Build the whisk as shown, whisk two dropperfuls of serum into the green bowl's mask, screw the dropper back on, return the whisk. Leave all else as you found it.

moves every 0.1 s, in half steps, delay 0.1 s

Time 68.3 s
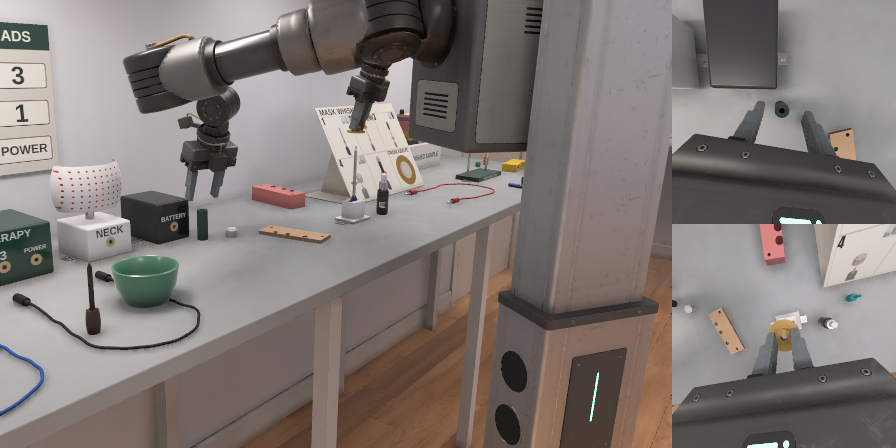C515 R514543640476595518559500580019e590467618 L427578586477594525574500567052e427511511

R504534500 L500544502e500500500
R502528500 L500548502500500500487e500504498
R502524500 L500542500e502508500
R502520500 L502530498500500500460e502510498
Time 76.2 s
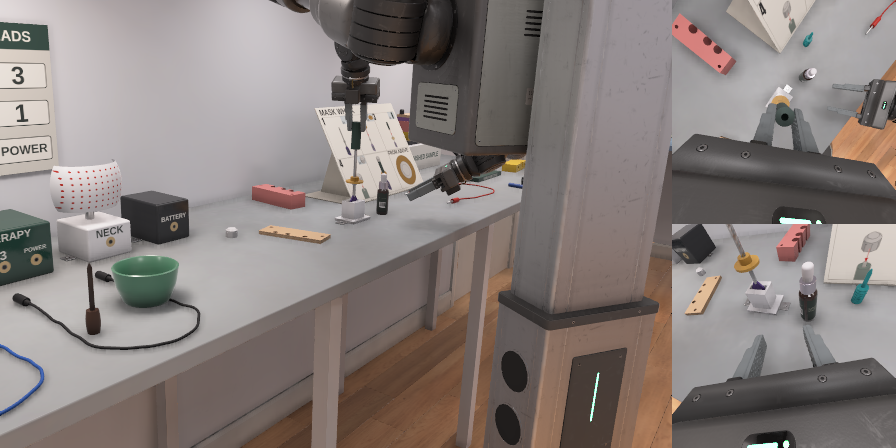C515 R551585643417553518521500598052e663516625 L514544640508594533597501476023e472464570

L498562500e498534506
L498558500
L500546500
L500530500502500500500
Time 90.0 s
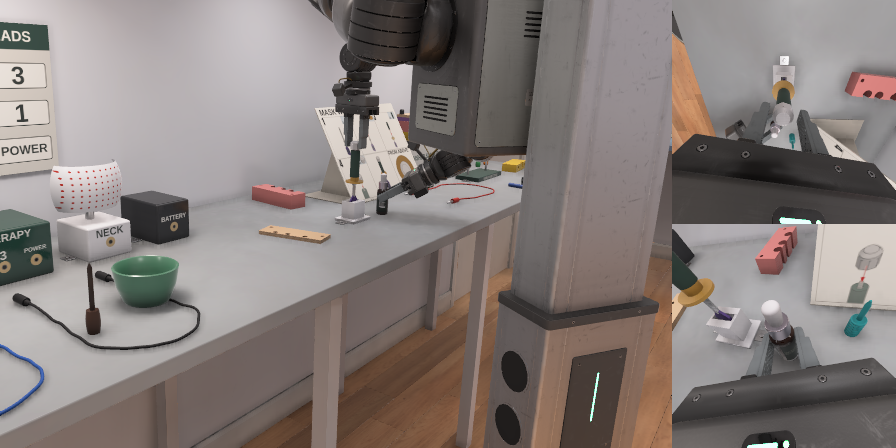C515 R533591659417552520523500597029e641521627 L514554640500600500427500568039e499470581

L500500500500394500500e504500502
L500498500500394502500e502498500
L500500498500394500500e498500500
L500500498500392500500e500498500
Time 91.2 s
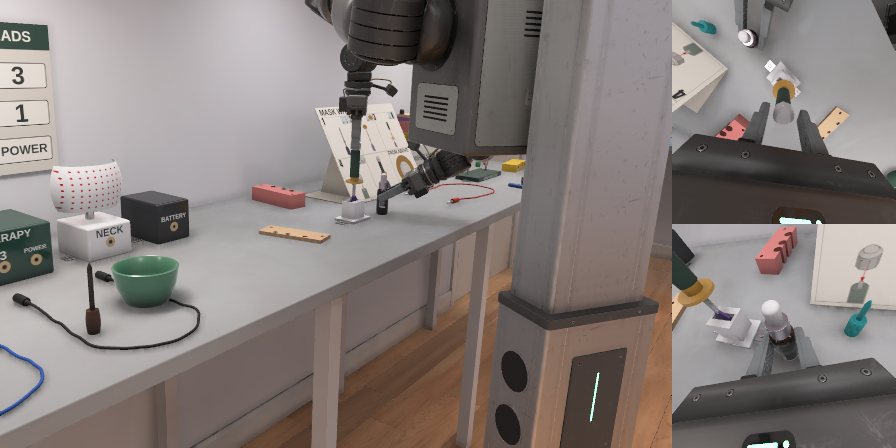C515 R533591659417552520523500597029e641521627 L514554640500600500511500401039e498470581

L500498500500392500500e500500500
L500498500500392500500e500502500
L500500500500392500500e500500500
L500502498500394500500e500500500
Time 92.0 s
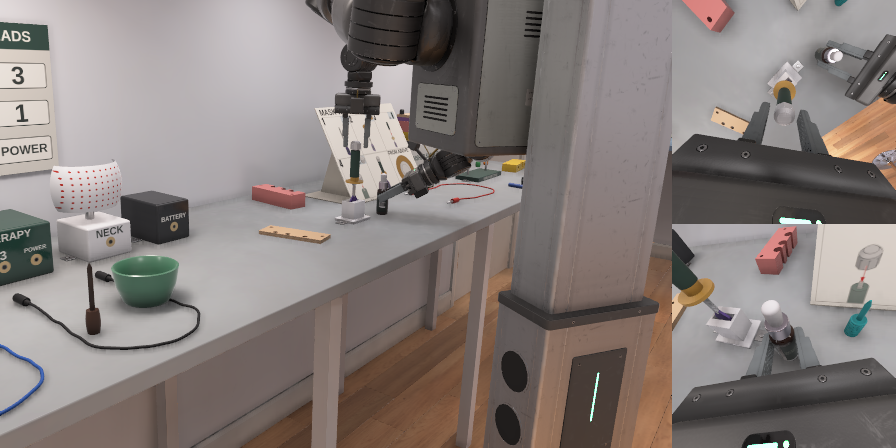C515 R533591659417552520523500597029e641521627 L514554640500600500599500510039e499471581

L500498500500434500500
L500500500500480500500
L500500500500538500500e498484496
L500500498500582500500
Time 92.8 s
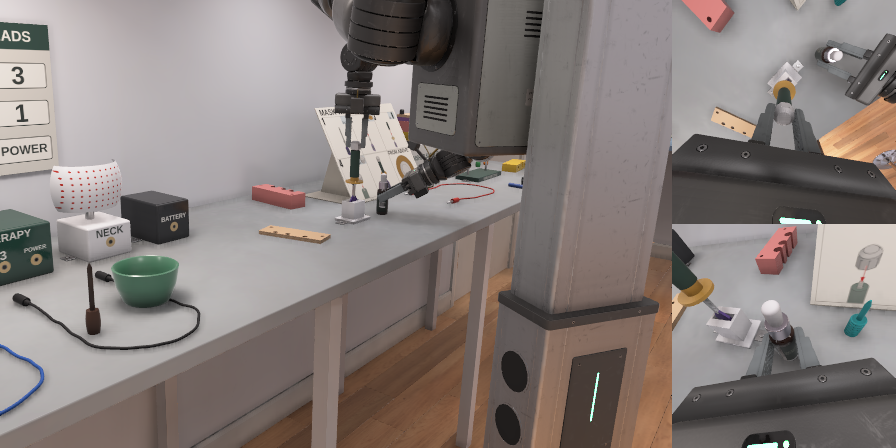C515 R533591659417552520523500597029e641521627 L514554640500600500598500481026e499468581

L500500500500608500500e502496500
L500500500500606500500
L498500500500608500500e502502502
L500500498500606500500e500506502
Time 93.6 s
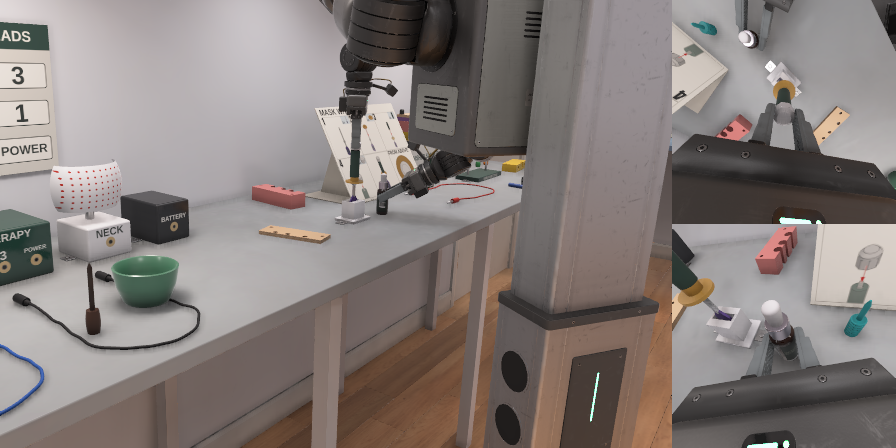C515 R533591659417552520523500597029e641521627 L514554640500600500472500404026e499465580

L500500500500608500500e502506502
L500500500500600500500
L500500498500564500500e500500500
hold
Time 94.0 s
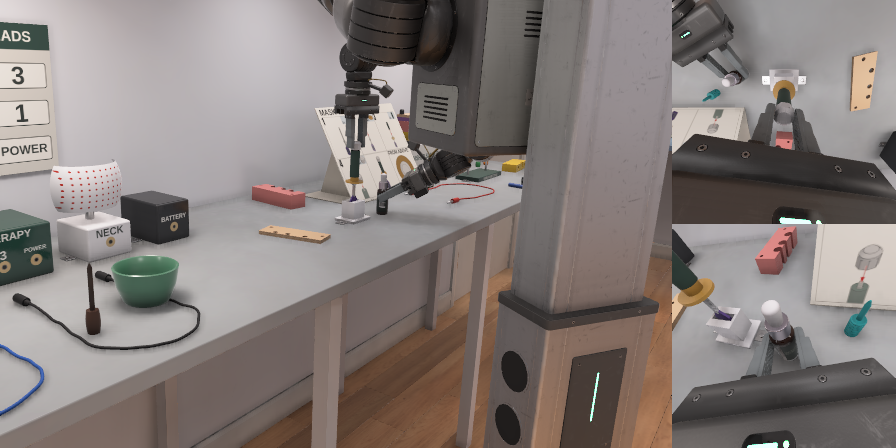C515 R533591659417552520523500597029e641521627 L514554640501600500418500442026e500465580

hold
hold
L500500500500544502500e504500500
L500500500500588502500e502502500
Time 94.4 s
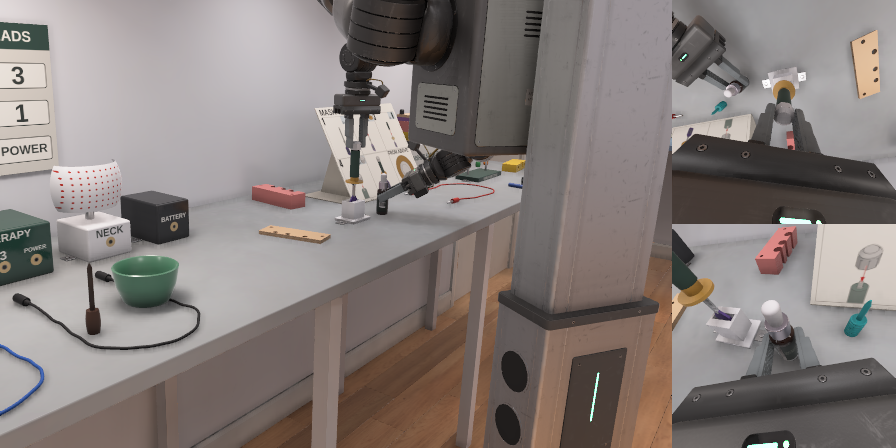C515 R533591659417552520523500597029e641521627 L514554640501600500413501452026e499466580

L498500500500606500500e504502502
L498500500500606500500e500500500
L498500500500608500500e502500500
L500500500500608502500e500498498
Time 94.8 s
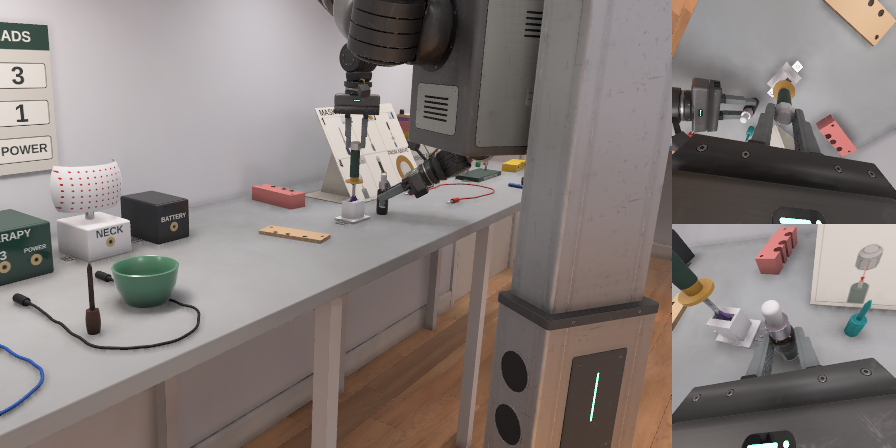C515 R533591659417552520523500597029e641521627 L514554640501600500402501519026e500466580

L500500500500608502500e502500500
L500500500500606500500e502500500
L498500500500606500500e500500500
L498500500500608500500e500500500
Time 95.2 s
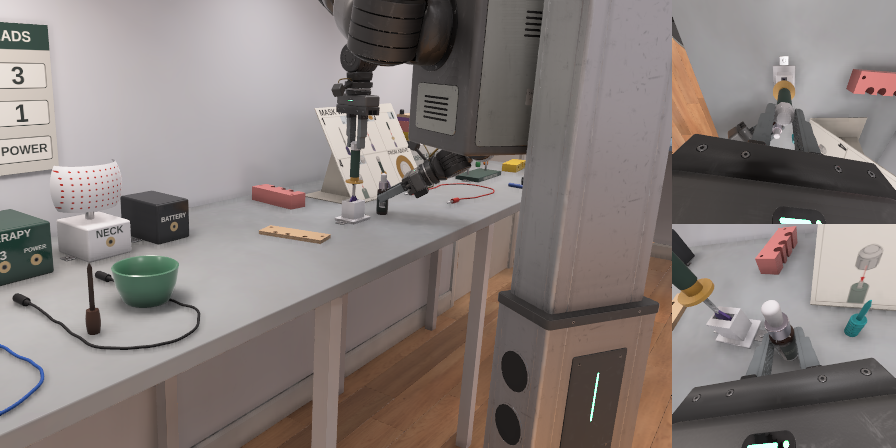C515 R533591659417552520523500597029e641521627 L514554640500600499452500588026e500466581

L498500500500608500500
L500500500500600500513
L500500500502562500500
L500500500500514500500
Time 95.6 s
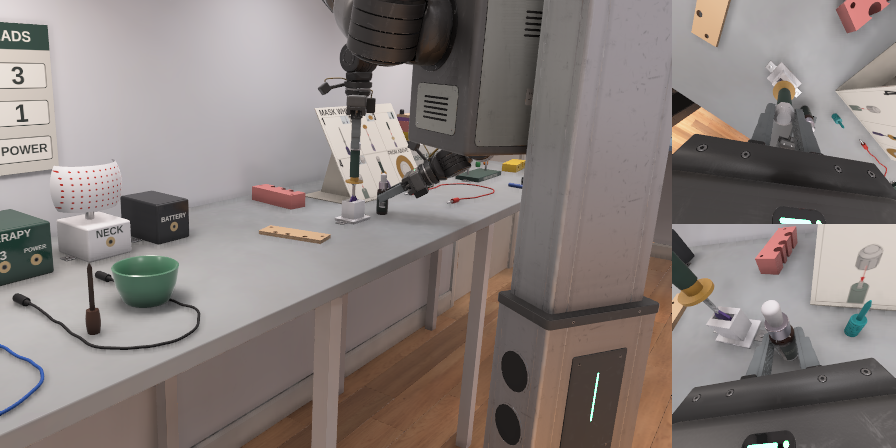C515 R533591659417552520523500597029e641521627 L514554640500600500517500598026e501464580

L500500500500458500500
L500500500500416500500
L500500500500396500500
L500500500500392500500
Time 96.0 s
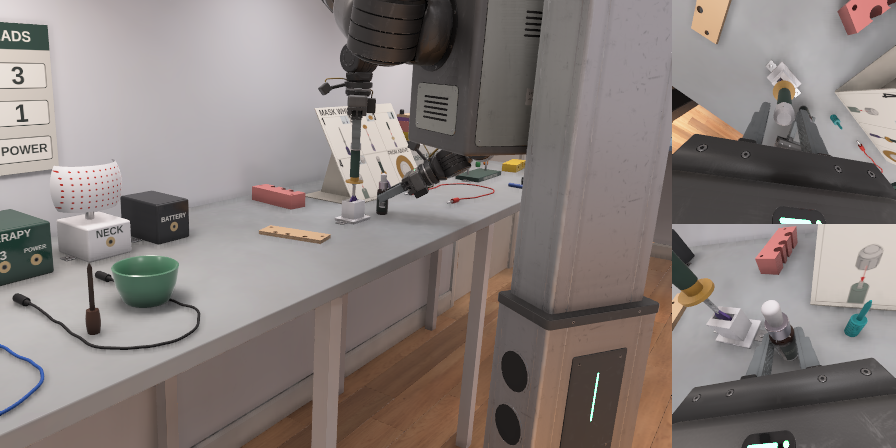C515 R533591659417552520523500597029e641521627 L514554640500600500486500599039e500466581

L500500498500394502500
L500500498500394502500
L500500500500394500500e498514502
L500500500500394500500e502508502
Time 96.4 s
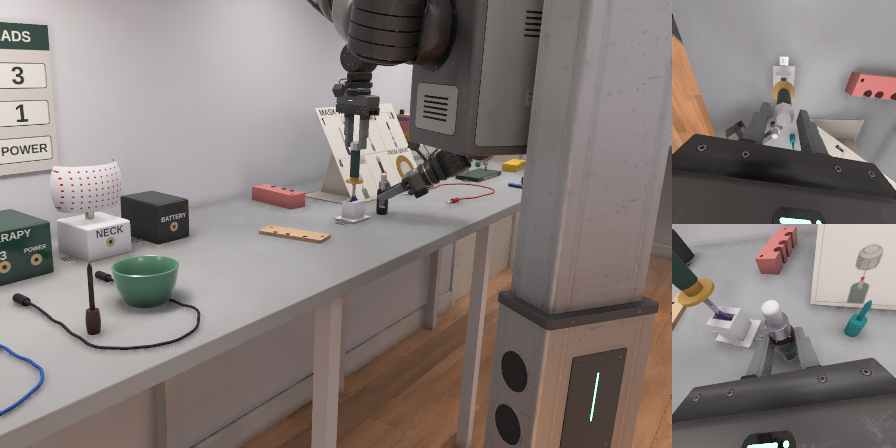C515 R533591659417552520523500597029e641521627 L514554640500600500427500568039e499470581

L500500500500394500500e502498500
L500500500500394500500
L500500500500392500500e500498500
L500502498500394500500e500496500
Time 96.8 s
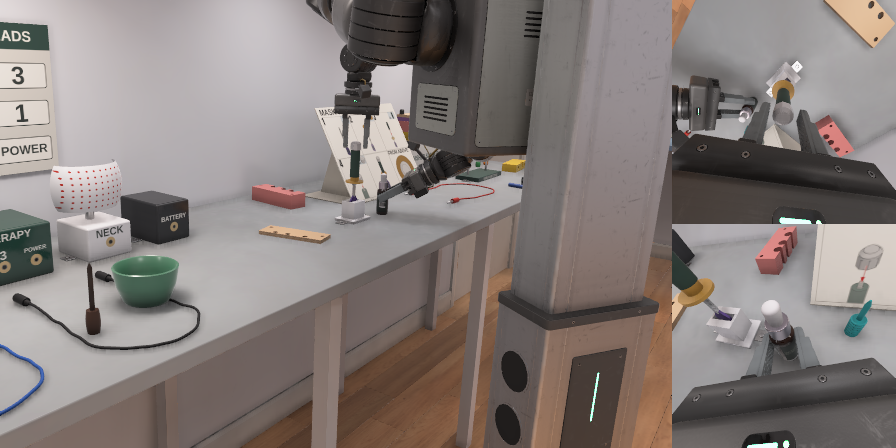C515 R533591659417552520523500597029e641521627 L514554640500600500400500497039e499471581

L500498500500392500500e502496500
L502500498500394500500e498504500
L500500500500394500500e498502500
L500500500500394500500e500500500
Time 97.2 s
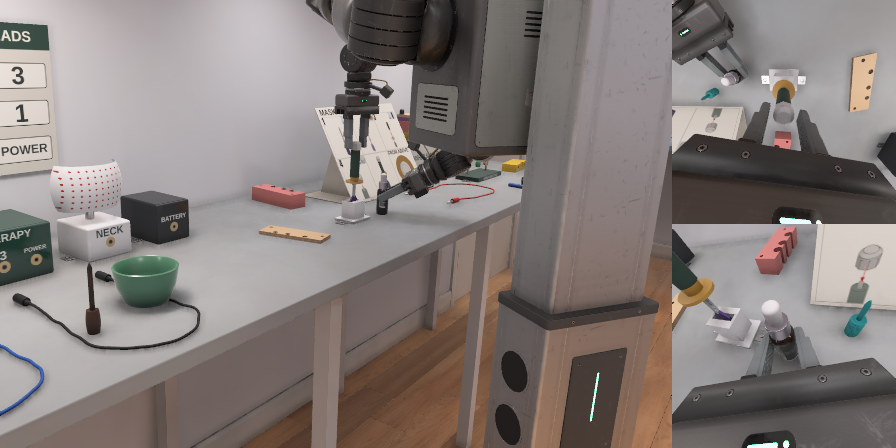C515 R533591659417552520523500597029e641521627 L514555640500600500431500428039e499471581

L498498500500394500500e500498500
L500500498500394500500e500498500
L500500498500392500500e500498500
L500500500500394500500e500500500
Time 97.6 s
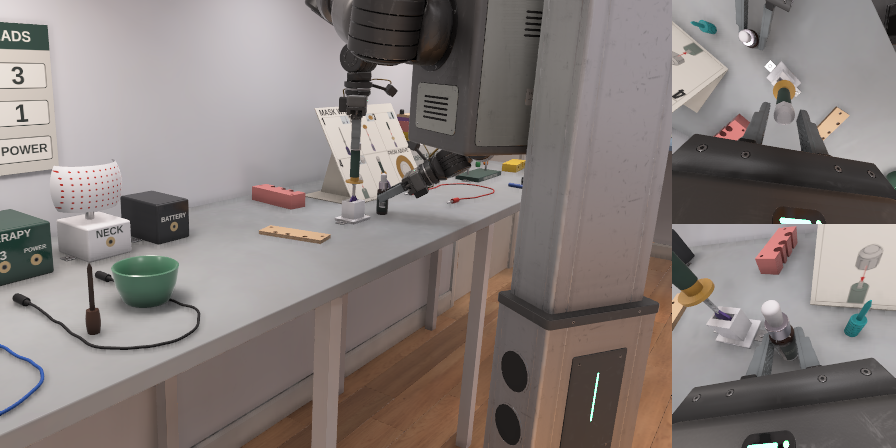C515 R533591659417552520523500597029e641521627 L514555640500600500501500400039e498471581

L500498500500394500500e500500500
L500500500500392500500e500502500
L500500500500392500500e500500500
L498500500500392500500e500500500
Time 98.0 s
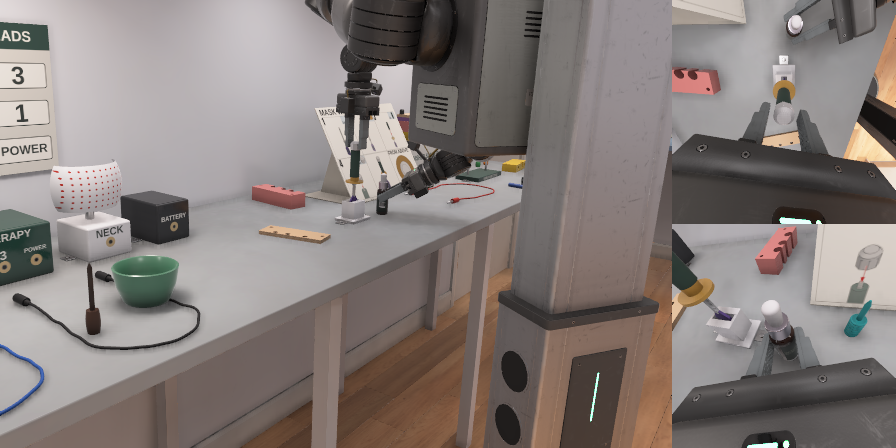C515 R533591659417552520523500597029e641521627 L514555640500600500571500430039e498471581

L500500498500394500500e500498500
L500500498500394500500e500502500
L500500500500392500500e500502500
L500500500500400500461
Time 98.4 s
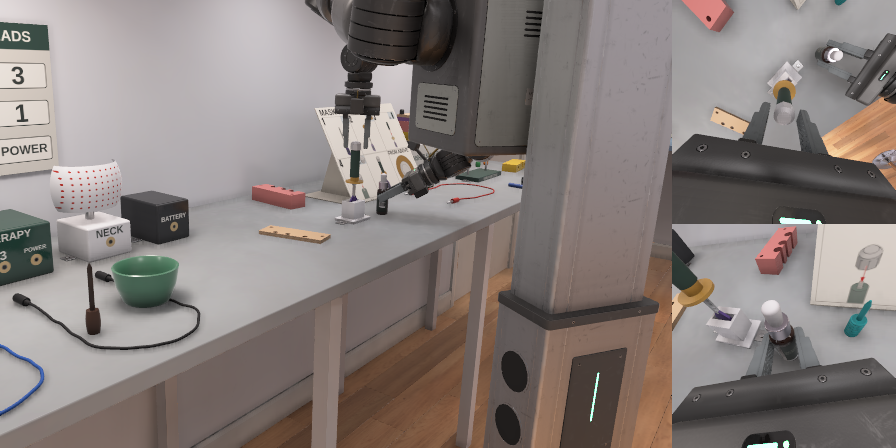C515 R533591659417552520523500597029e641521627 L514555640500600500599500511039e498471581

L500500500500436500500
L500500500500480500500
L500500500500536500500
L500500500500582500500e500478496
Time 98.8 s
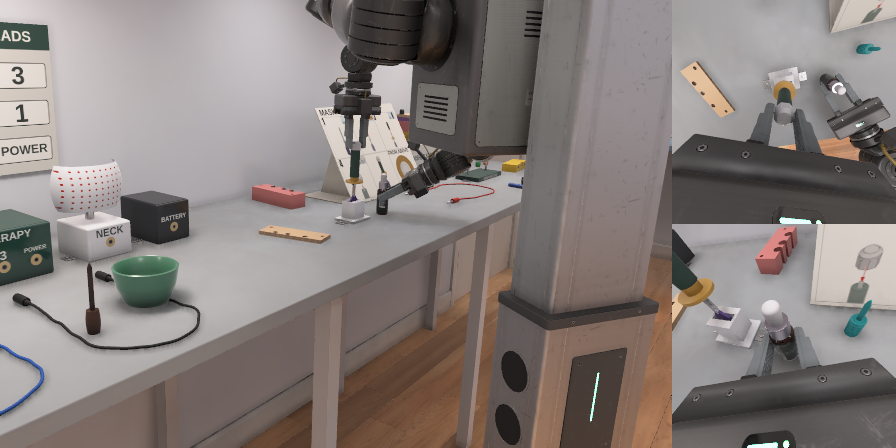C515 R533591659417552520523500597029e641521627 L514555640500600500589500546026e499473582

L500500500500604500500
L500500500500610500500
L500500500500608500500
L500500500500608500500
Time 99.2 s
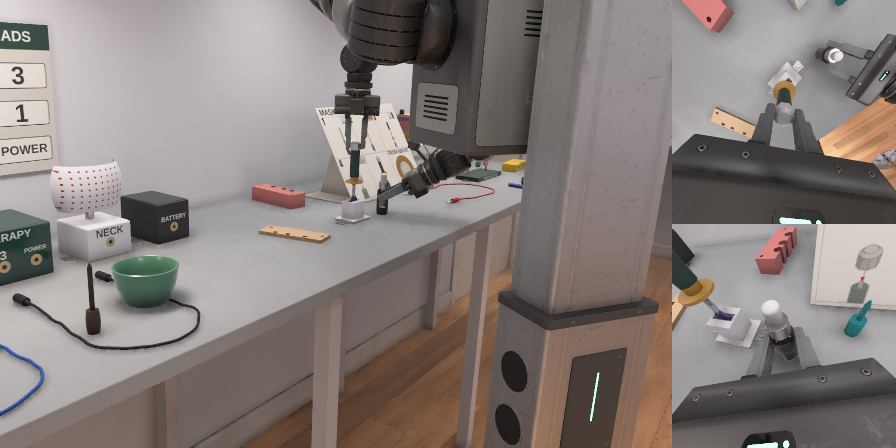C515 R533591659417552520523500597029e641521627 L514555640500600501596500471026e499467581

L500500498500606500500e500492498
L500500498500606500500
L500500500498608500500e502502500
L500500500498608500500e506504502
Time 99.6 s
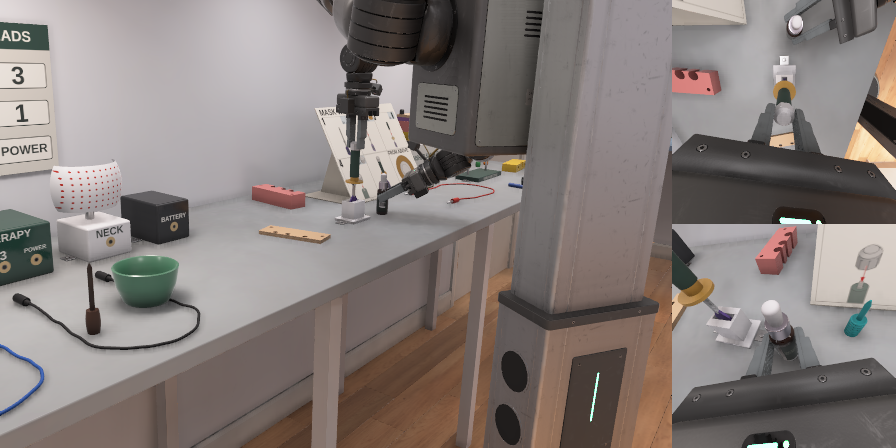C515 R533591659417552520523500597029e641521627 L514555640500600501556501417026e499465580

L500500498500606500500e502504502
L500500498500608500500e500500500
L500500498500608500500e502502502
L500500498500606500500e504500502
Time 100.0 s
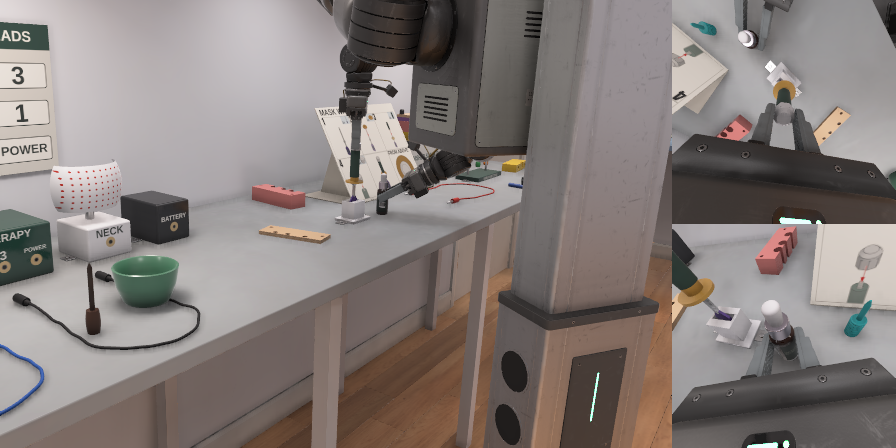C515 R533591659417552520523500597029e641521627 L514555640500600500480501402026e499466580

L500500498500608500500e504502502
L500500500500608502500e502502500
L498500500500606502500e506500502
L498500500500608500500e504502502
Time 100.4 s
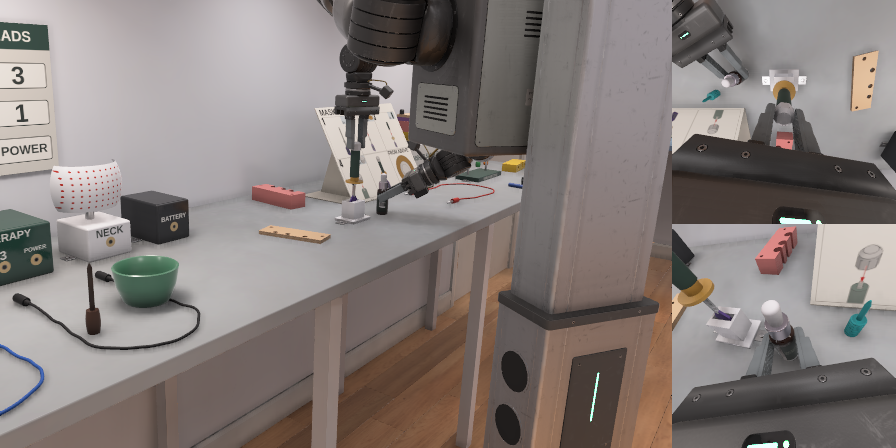C515 R533591659417552520523500597029e641521627 L514555640501600500417501444026e499466580

L498500500500608500500e500502500
L498500498500608502500e502500500
L500500500500610502500e504500500
L498500500500608502500e502500500
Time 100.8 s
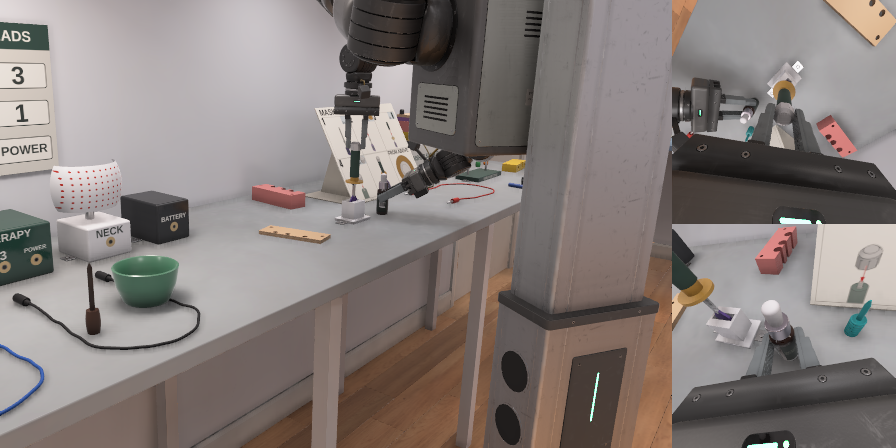C515 R533591659417552520523500597029e641521627 L514555640500600500404500529026e500466581

L498500500500606500500e502498500
L498500500500606500500e496500498
L500500500500610500500e502500500
L500500500500608500500e498498498
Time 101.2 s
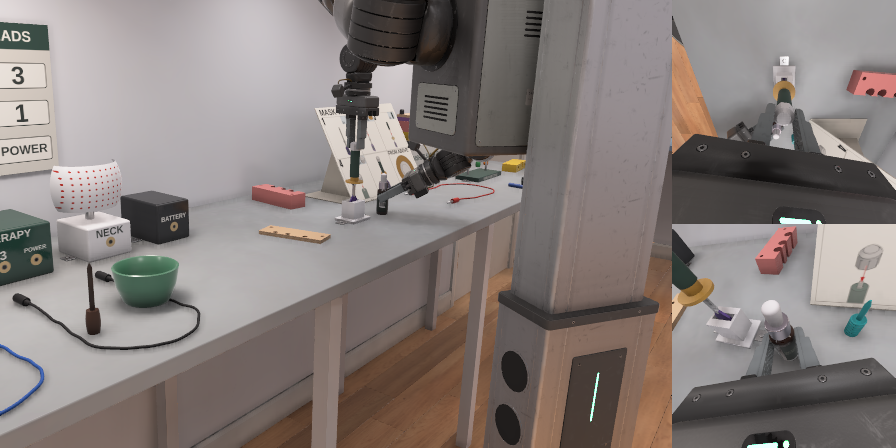C515 R533591659417552520523500597029e641521627 L514555640500600500452500588026e500466581

L500500500500608500500e502498500
L500500500500600500500
L500500500500564500500
L500500500500524500500
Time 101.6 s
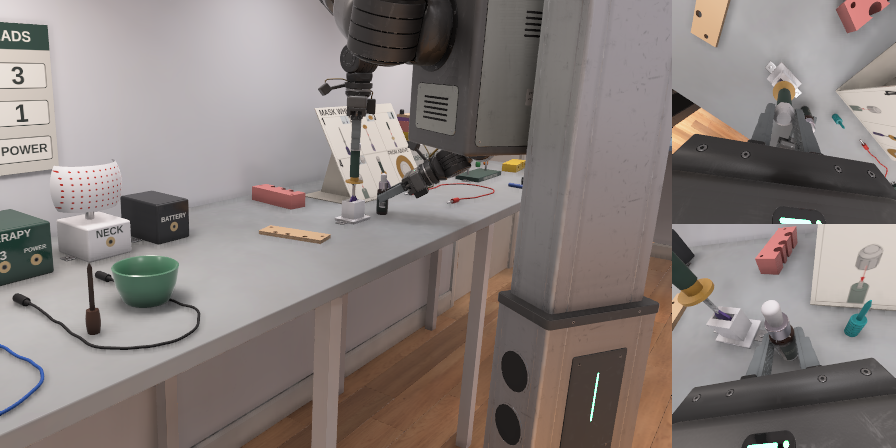C515 R533591659417552520523500597029e641521627 L514555640500600500523500597026e501465580

L500500500500504500500
hold
L500500500500500500513
L500500500500498500500
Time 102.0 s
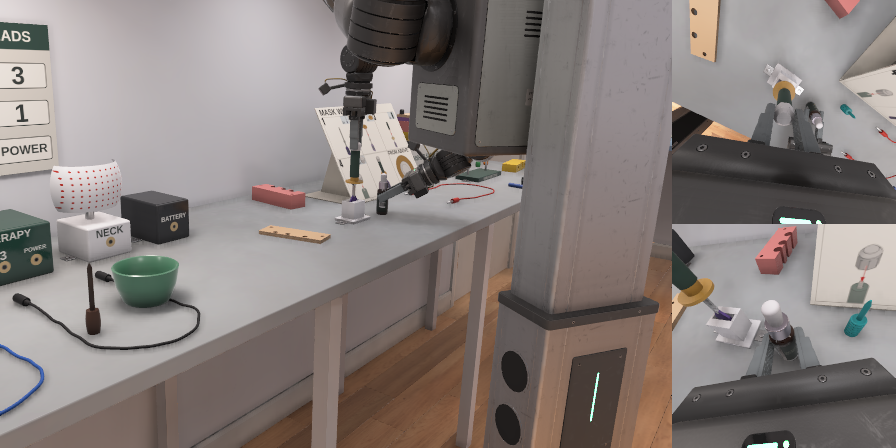C515 R533591659417552520523500597029e641521627 L514555640500600500528500596026e501465580

L500500500500488500500
L500500500500454500500
L500498500500416500500
L500500500500398500500
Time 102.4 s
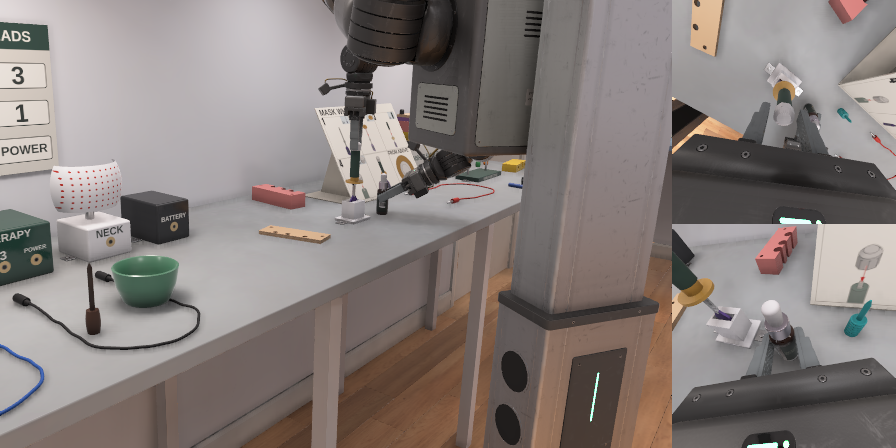C515 R533591659417552520523500597029e641521627 L514555640500600500514500599039e501465580

L498500498500392500500
L500500498500394500500
L500500498500394500500
L500500500500394502500e500504500
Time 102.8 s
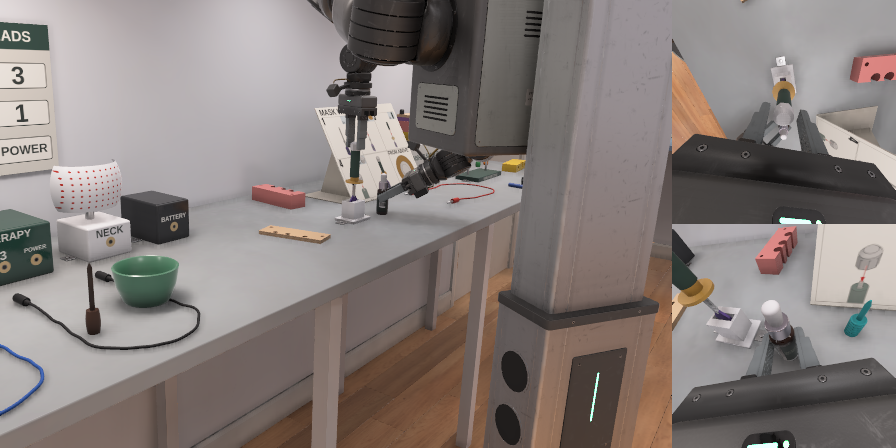C515 R533591659417552520523500597029e641521627 L514555640500600500441500581039e499470581

L500500500500394502500
L502498500500394500500e502496500
L500500500500392500500e496498498
L498500500500394500500e500498500
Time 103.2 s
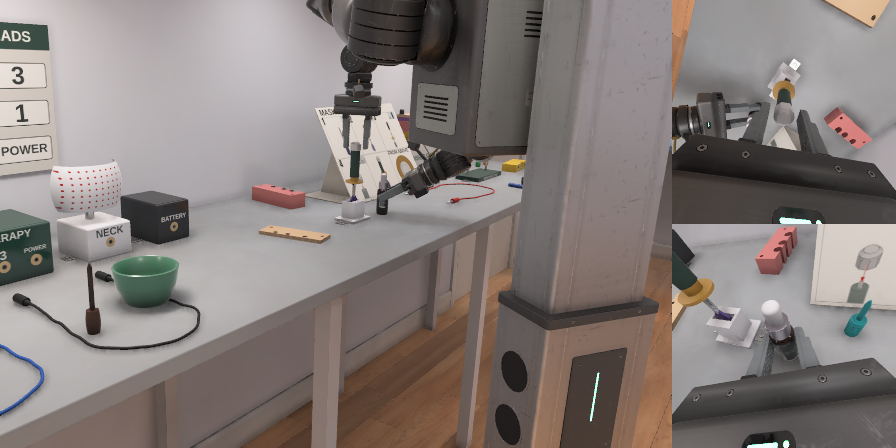C515 R533591659417552520523500597029e641521627 L514555640500600500401500517039e499471581

L500502498500394500500e500500500
L500500500500392500500e500498500
L500498500500394500500
L500500500500394500500e498502500
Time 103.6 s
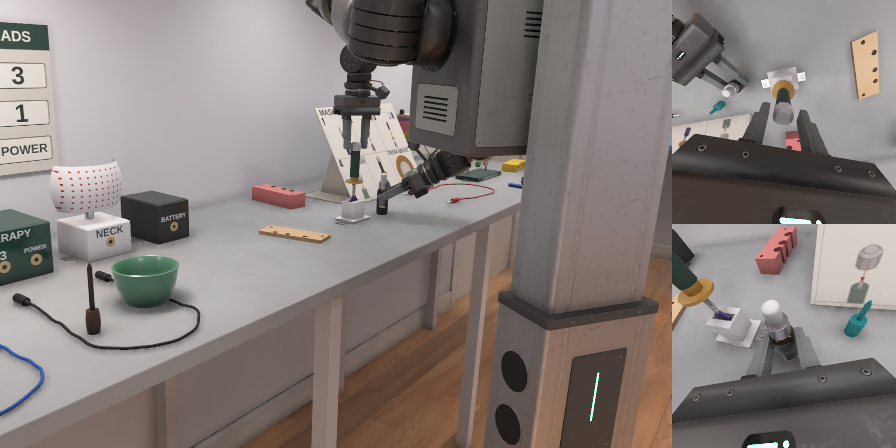C515 R533591659417552520523500597029e641521627 L514555640500600500424500435039e499472581

L500502500500394500500e502498500
L500498500500394500500e498494498
L500498498500394500500e500496500
L500500500500394500500e500500500
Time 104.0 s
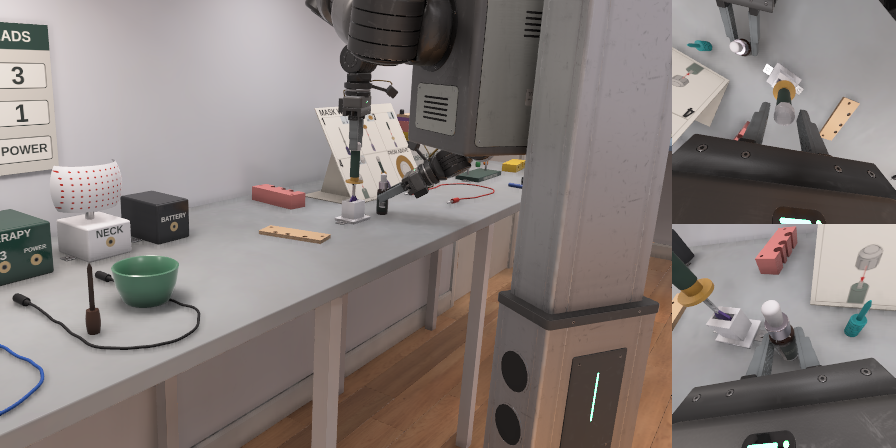C515 R533591659417552520523500597029e641521627 L514555640500600500492500400039e498471581

L500502500500394500500e500502500
L500500500500394500500e500500500
L500498500500392500500e500500500
L500500498500394500500e498504500
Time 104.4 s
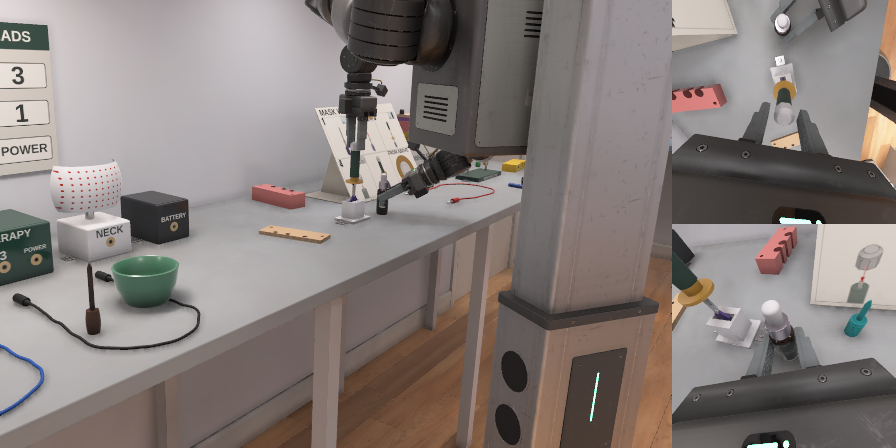C515 R533591659417552520523500597029e641521627 L514555640500600500556500417039e498471581

L500500498500400500461e500500500
L500500500500434500500
L500498500500478500500
L500500500500538500500
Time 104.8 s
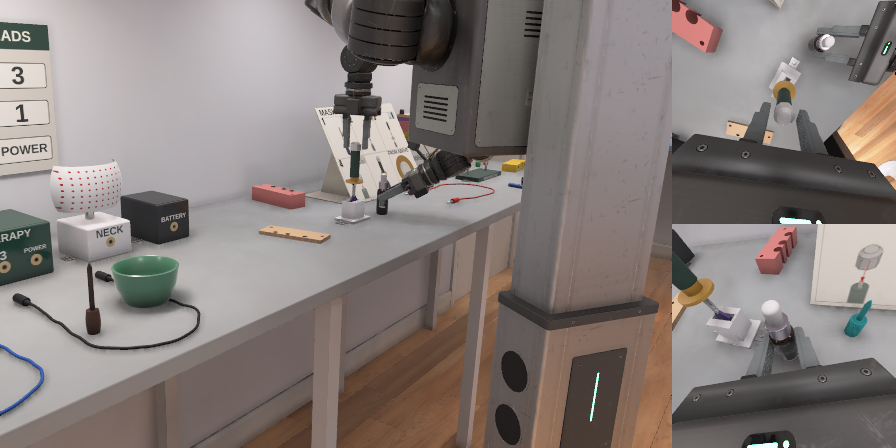C515 R533591659417552520523500597029e641521627 L514555640500600500595500469030e498471581

L500500500500582500500
L500500500500604500500
L500500500500608500500
L500500500500608500500
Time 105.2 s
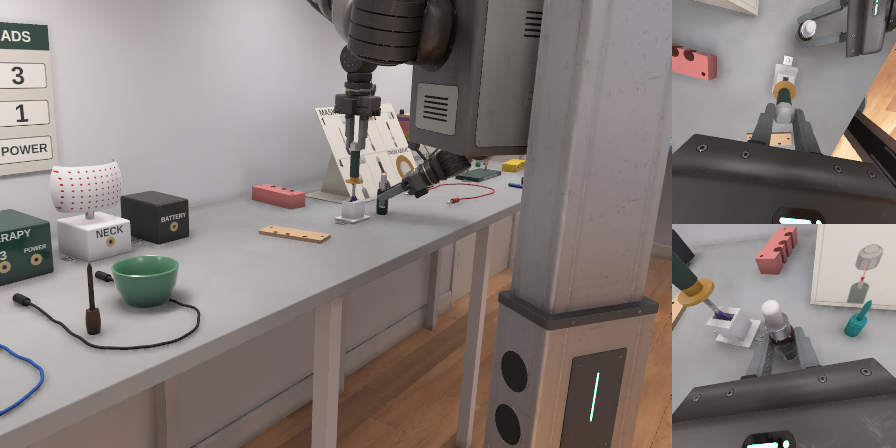C515 R533591659417552520523500597029e641521627 L514555640500600501571500430026e499469581

L500500498500608500500e506488500
L500500498500608500500e502496500
L500500498500608500500e504500502
L498500500500608500500e504502502
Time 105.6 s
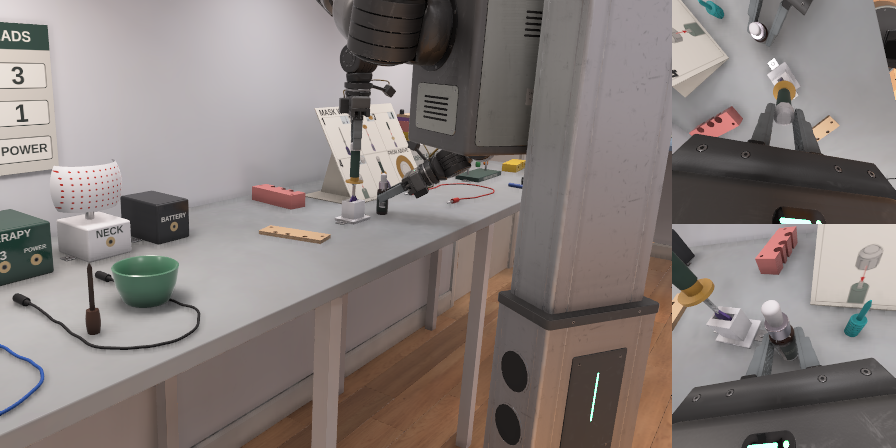C515 R533591659417552520523500597029e641521627 L514555640500600500490500400026e499466580

L500500500500606500500e506500502
L500500498500608502500e506500502
L500500498500608502500e502500500
L498500500500606500500e504502502
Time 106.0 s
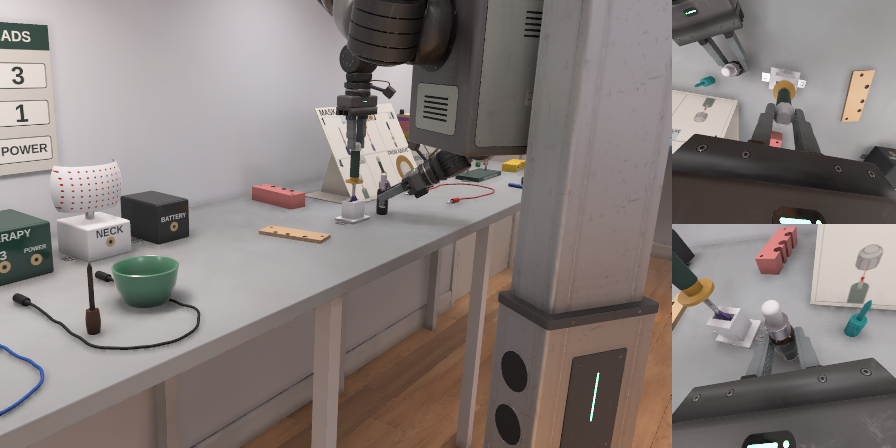C515 R533591659417552520523500597029e641521627 L514555640500600500429500430026e500466580

L498500500500606500500e504502502
L498500500500608500500e502500500
L498500500500610500500e502500500
L500500500500610502500e500498498
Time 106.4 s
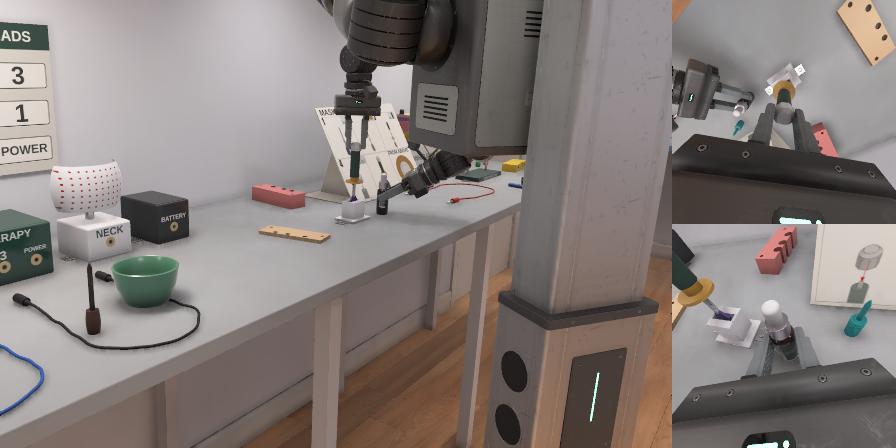C515 R533591659417552520523500597029e641521627 L514555640501600500400501499026e500466581

L500500500500604502500e500498498
L498500500500580500500
L498500500500558500500e500500500
L500500500502546500500
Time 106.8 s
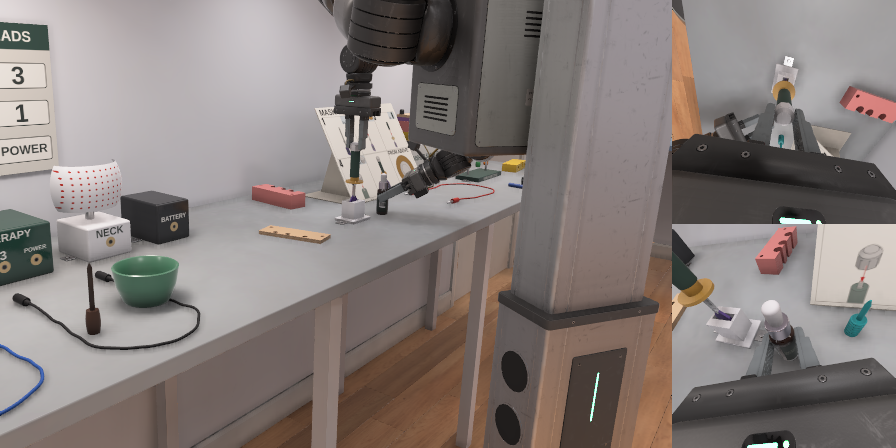C515 R533591659417552520523500597029e641521627 L514555640500600499423501564026e500466581

L500500500502544500500e498500500
L500500500500544500500
L500500500500544500500e502504502
L500500500500544500500
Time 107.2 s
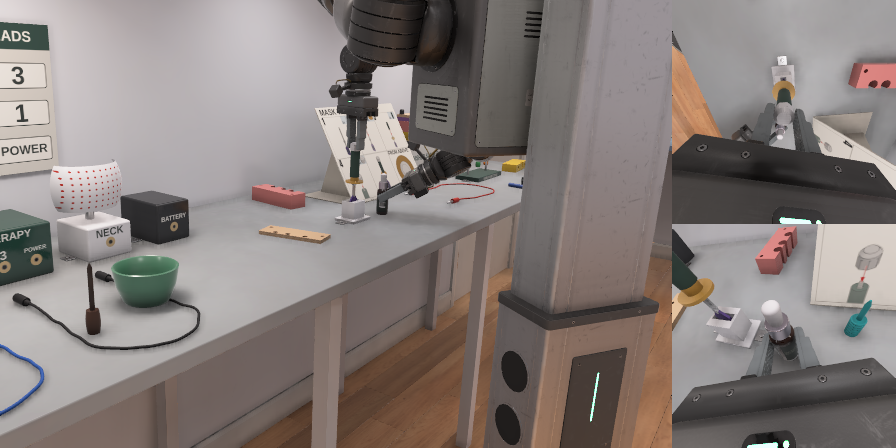C515 R533591659417552520523500597029e641521627 L514555640500600500449500586027e500466581

L498500500500542500500
L498500498500542500500e502502502
L500500500500542500500
L500500500500540500500
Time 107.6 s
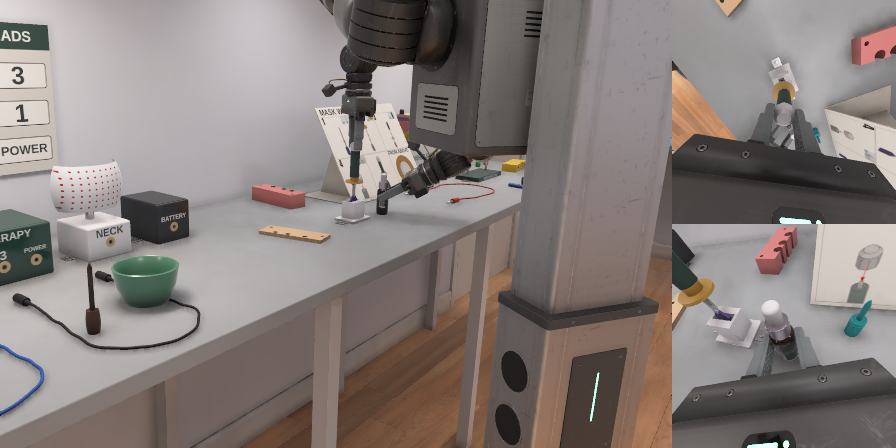C515 R533591659417552520523500597029e641521627 L514555640500600500477500597026e500466581

L500500500500540500500e500500500
L500500500500542500500
L500500500500544500500
L500500500500544500500
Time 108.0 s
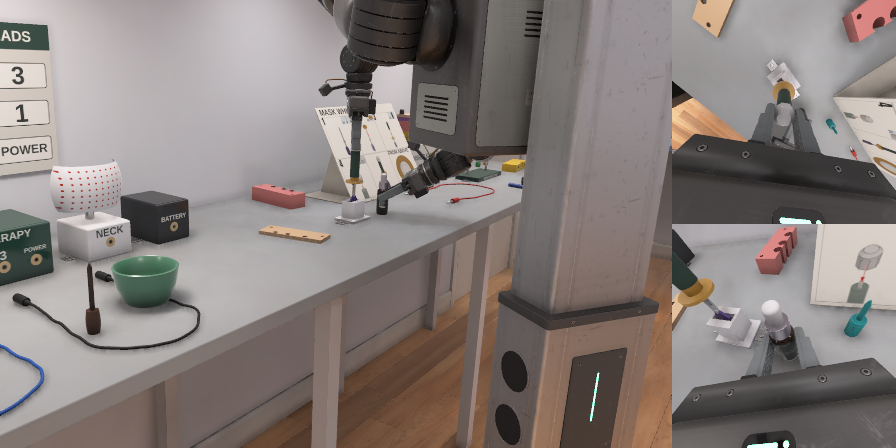C515 R533591659417552520523500597029e641521627 L514555640500600500501500600026e500466581

L502500498500542500500
L500500500500528500500
L500500500
hold
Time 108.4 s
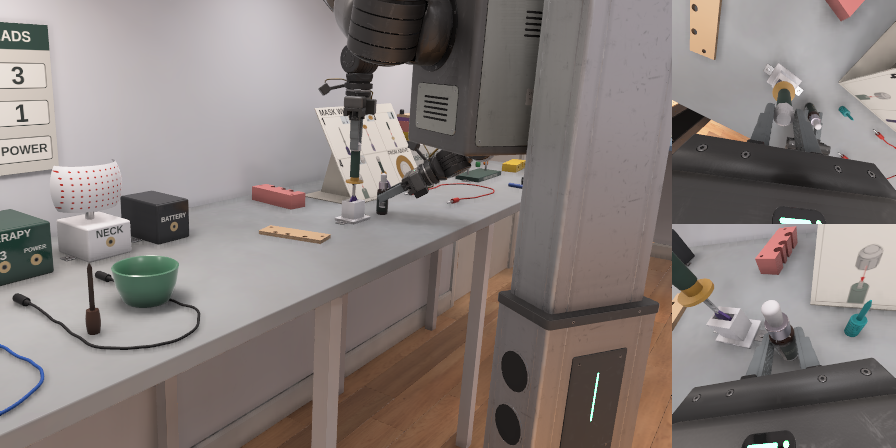C515 R533591659417552520523500597029e641521627 L514555640500600500526500597027e501464580

hold
L500500500500504500525
hold
L500500498500502500500
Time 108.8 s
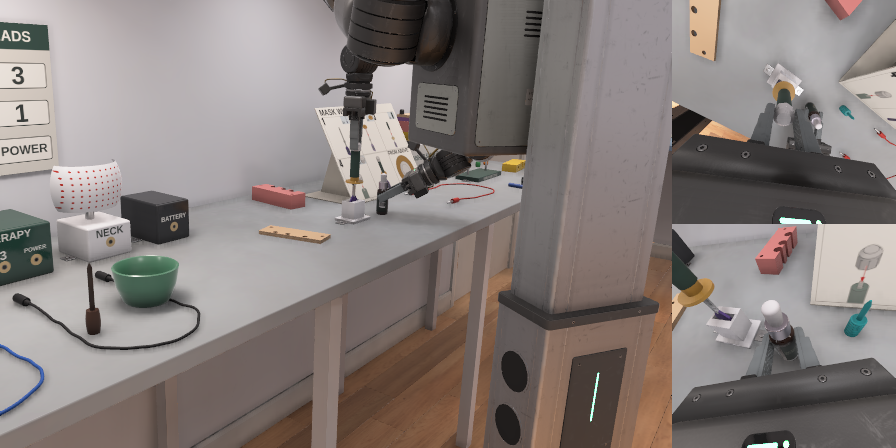C515 R533591659417552520523500597029e641521627 L514555640500600500527500596038e501464580

hold
hold
hold
R500490500 L500492500
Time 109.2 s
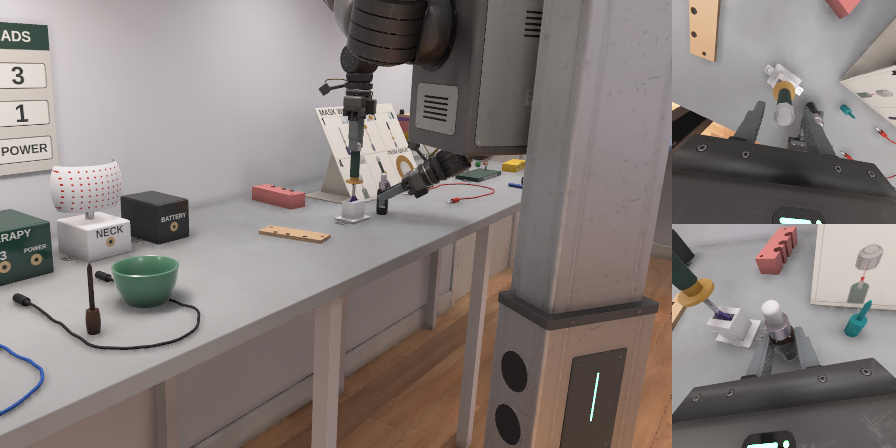C515 R533591659417552520523500597029e641521627 L514555640500600500527500596052e501464580

R500474498 L498478500500498500500
R498456486500498500500 L498458498
R494442462500494500500 L498438494500498500500
R487438428500490500500e520462510 L488438474500496500500
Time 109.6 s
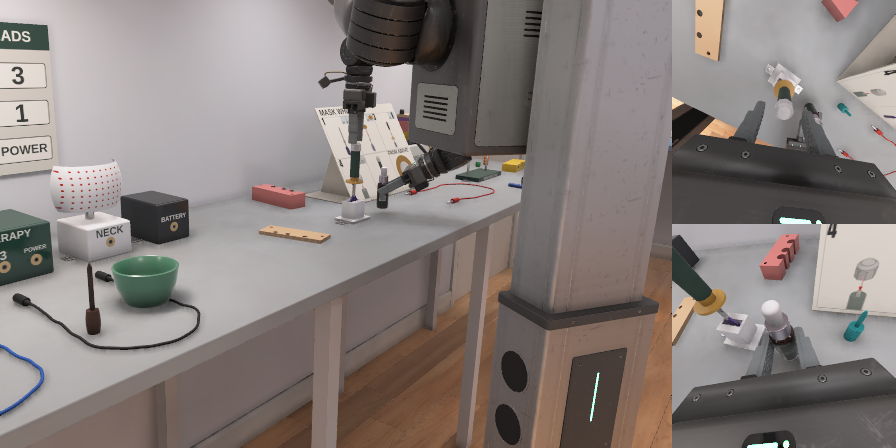C515 R533585658417553519522500597029e643518627 L514549640500600500527500596052e501461579

R481442398500484500500e510464510 L469458440500492500500
R476452382500482500500e508476506 L455482419500490500500
R474454376500480500500e498480506 L451494417500490500500
R472454376500480500500e488482506 L459498429498492500500
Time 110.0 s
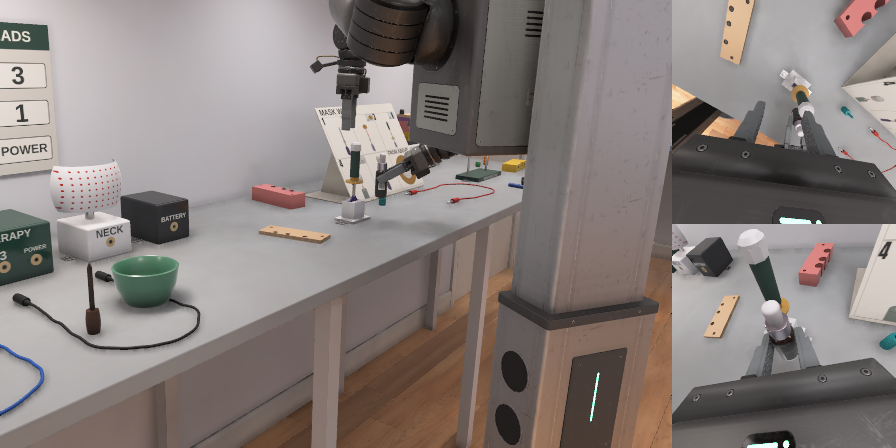C515 R529573636416553510512500599029e646512629 L507542627499600500521500598052e489451573

R472458378500480502500e476482506 L475500450498494500500
R459474397500484502500 L488500472e466500484
R439502429500490500500
R431524461498494500500
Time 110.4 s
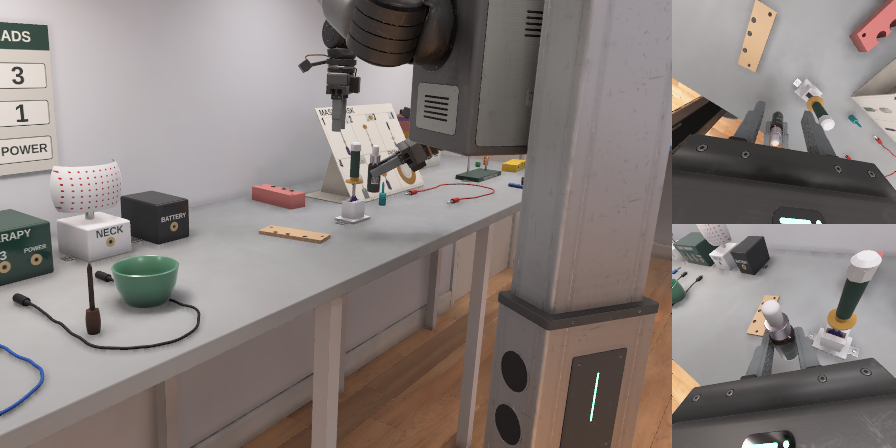C515 R522566613415552500500499600029e640509630 L502541618499600500518500598052e476448566

R444526485
R468518498
R490506500
hold
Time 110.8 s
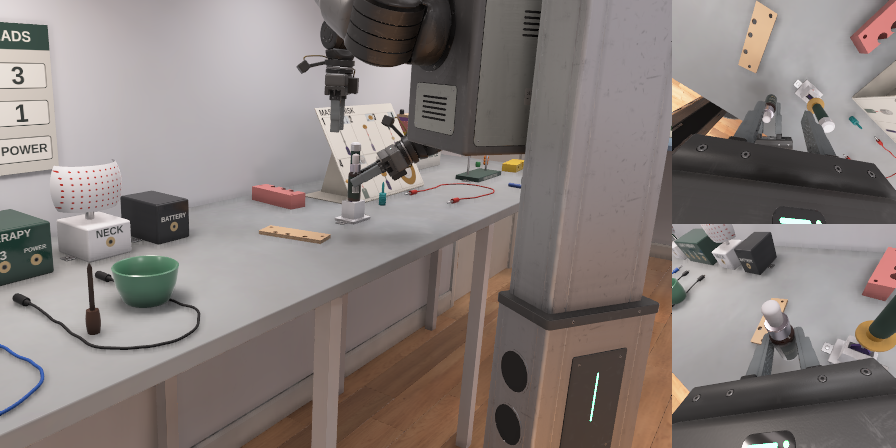C515 R511571610415552498498500600029e628514629 L502542618499600500518501598052e476449566

hold
hold
B500500502
R500500500 B500500510
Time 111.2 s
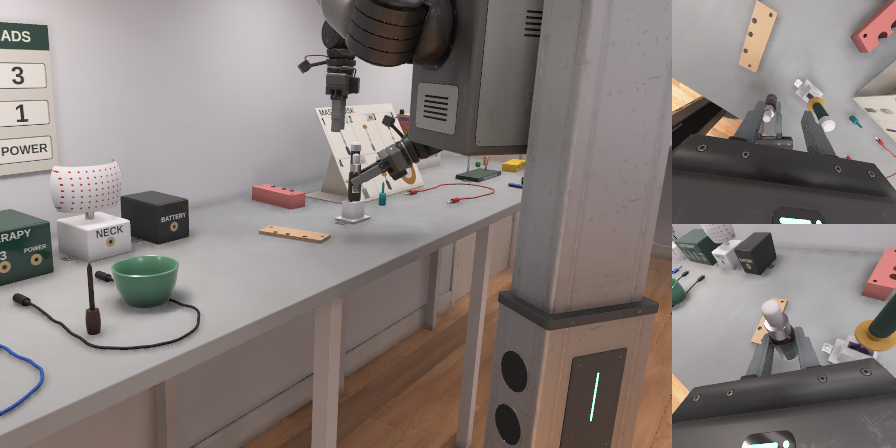C515 R511571610415552498498500600029e628514629 L502542618499600500518501598052e476449566

B500500523
R498500498 L498498496 B500500536
B500500547
R494500496 B500500557
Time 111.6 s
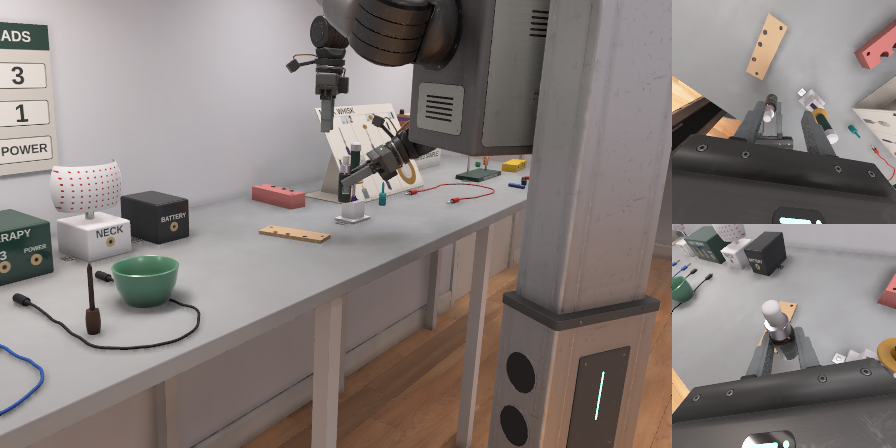C515 R504571604415552492490500600029e621514631 L493541612499600499510501599052e472449560

B500500564
L500500498500498500500 B500500571
B500500576
B500500579
